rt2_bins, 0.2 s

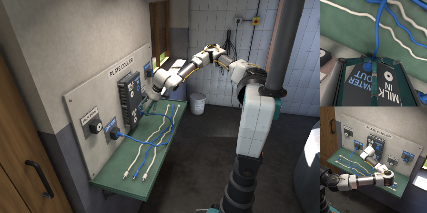R 608 -221 116, 42 0 -91, 1 100 0, 3, tips 0 -16 197, 4 1 198, 0 3 195. Base. Camera 99 709 782, 35 -79 -50, -92 -38 -4

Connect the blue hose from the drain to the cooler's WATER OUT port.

0 133 128 128 128 128 128 153 128 128 128 128 128 128 128 128 128 128 128 128
